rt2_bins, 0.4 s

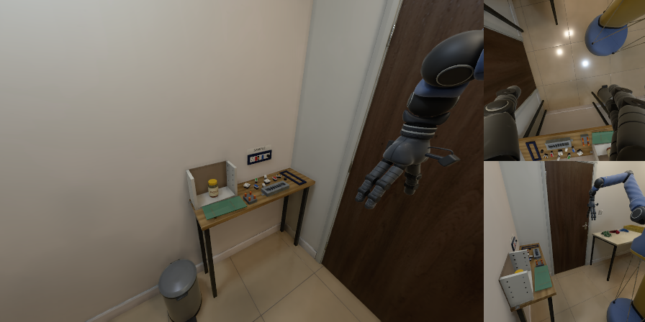R 404 -564 443, 0 0 -100, 0 100 0, 152, tips 0 -92 177, 15 90 178, -15 90 178. Base. Camera 140 -33 735, 88 -25 -41, -27 -96 0

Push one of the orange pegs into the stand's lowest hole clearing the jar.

0 129 128 128 128 128 128 0 128 128 128 128 128 128 128 128 128 179 209 109
